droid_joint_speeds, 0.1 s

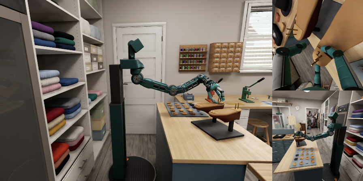R joints 6 65 57 -63 -78 -122, 715 -231 1118, 26 -51 -82, -19 80 -56, 65, tips 0 -44 153, 17 10 156, -51 30 152. Torso joints 636. Base. Camera 133 -1302 1433, -5 98 -21, 100 5 -2

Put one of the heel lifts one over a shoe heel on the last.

[0.00, -0.01, 0.03, 0.01, -0.01, -0.02, 0.55, 0.000, 0.000, 0.000, 0.021, 0.011, -0.001, 0.000, 0.000, 0.000, 0.000, 0.000, 0.000, 0.00]
